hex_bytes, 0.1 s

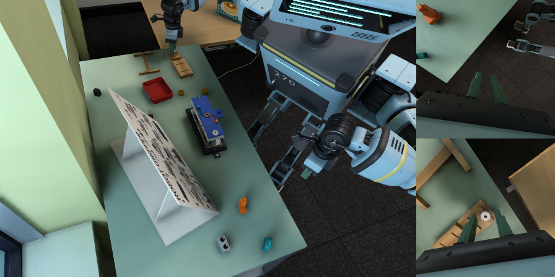R -88 846 1094, 0 100 -1, 6 1 100, 38. L 374 745 426, 0 100 0, 64 0 77, 19. Base. Camera 874, 7 81 58, 100 -9 0

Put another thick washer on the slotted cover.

7FF8017F980181B800E8C800800800800800800D3F800800800
